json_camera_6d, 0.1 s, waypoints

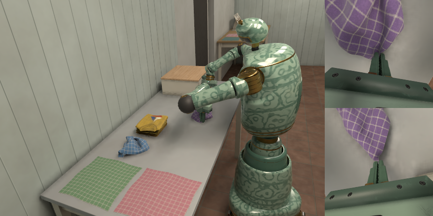R 335 -86 1800, -12 99 6, -88 -13 46, 2. L 256 78 1548, 7 89 46, 80 23 -56, 3. Base. Camera 1558, -9 -90 -43
{"right": {"position": [0.335, -0.086, 1.800], "rotation": [-0.462, 0.002, -0.887, -0.879, -0.133, 0.457], "gripper": 0.002}, "left": {"position": [0.256, 0.078, 1.548], "rotation": [0.601, -0.400, 0.692, 0.797, 0.227, -0.560], "gripper": 0.003}, "base": [0.000, 0.000, 0.000]}

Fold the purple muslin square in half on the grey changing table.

{"right": {"position": [0.335, -0.086, 1.800], "rotation": [-0.461, 0.009, -0.887, -0.879, -0.140, 0.455], "gripper": 0.004}, "left": {"position": [0.256, 0.080, 1.549], "rotation": [0.601, -0.399, 0.692, 0.796, 0.229, -0.560], "gripper": 0.000}, "base": [0.000, 0.000, -0.001]}
